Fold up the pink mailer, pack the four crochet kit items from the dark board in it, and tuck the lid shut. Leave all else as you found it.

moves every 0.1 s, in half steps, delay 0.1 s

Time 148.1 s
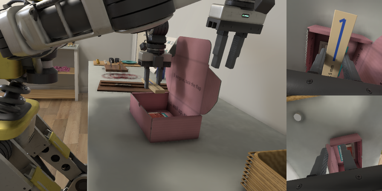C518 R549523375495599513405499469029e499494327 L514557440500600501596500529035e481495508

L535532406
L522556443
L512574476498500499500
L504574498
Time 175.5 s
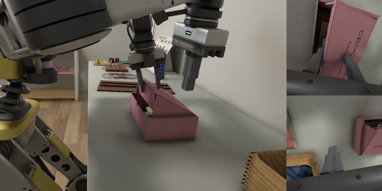C518 R527534362497599511458489590000e481500306 L511555427521598506595478524047e485491494

L467530493492500525525
L470530493493500523500
L478526495496500520509
L487524497496502517500
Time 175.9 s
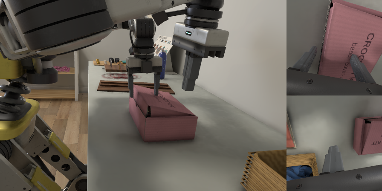C518 R527534362497599511458489590000e481500306 L505560426506600501597494524075e487496495

L494522498497500513500
L497520500
L497518500
L497514500
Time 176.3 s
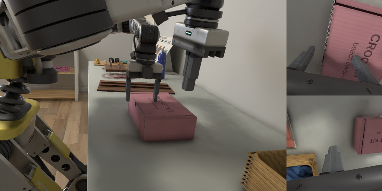C518 R527534362497599511458489590000e481500306 L504564425498600500597502524085e487500495

hold
L497512500
hold
hold
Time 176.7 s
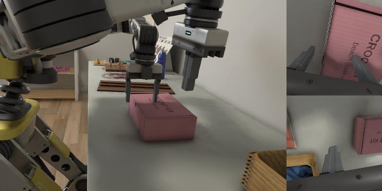C518 R527534362497599511458489590000e481500306 L504565425499600500597501524084e487500495

R503500500500500500540 L489478504
R503500500500500500540 L481442510500500503500
R500498500500500500540 L471412525500500497500
R499498502500500500540 L458404543500500497525
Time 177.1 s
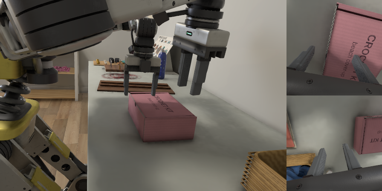C518 R528534362497599511458489590048e481500306 L501557427499600500597501524084e486497496

R500500500500500500540 L450416565e456452568
R500502500500500500533 L447434578
L451450574
R500500500 L461464559
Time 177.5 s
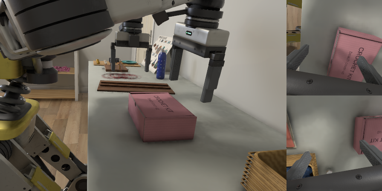C518 R527534362497599511458489590109e481500306 L491540441500600499597500524109e477488510

L479480534
hold
hold
hold
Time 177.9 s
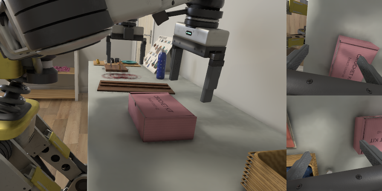C518 R527534362497599511458489590109e481500306 L487537447500600500597500524109e472486517

hold
hold
hold
hold
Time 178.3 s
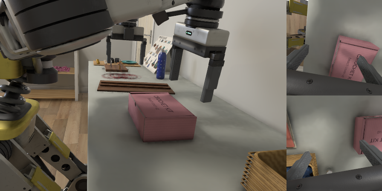C518 R527534362497599511458489590109e481500306 L487537447500600500597500524109e472486517

hold
hold
hold
hold
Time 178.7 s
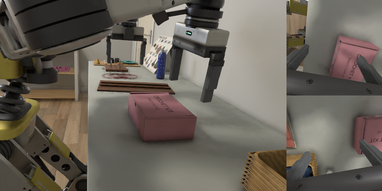C518 R527534362497599511458489590109e481500306 L487537447500600500597500524109e472486517

done
